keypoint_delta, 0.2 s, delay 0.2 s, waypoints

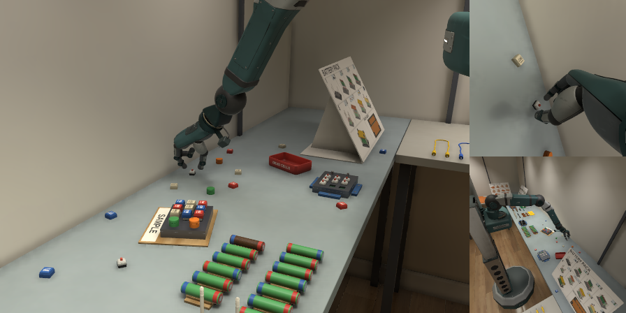R -110 396 1125, 6 91 41, -99 1 12, 16, tips 15 25 125, 16 69 126, 6 44 74. Base. Camera 426, 0 31 95, 100 -1 0

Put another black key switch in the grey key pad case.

R500513499493500501502499500t500500500i500500500m500500500 B500500500
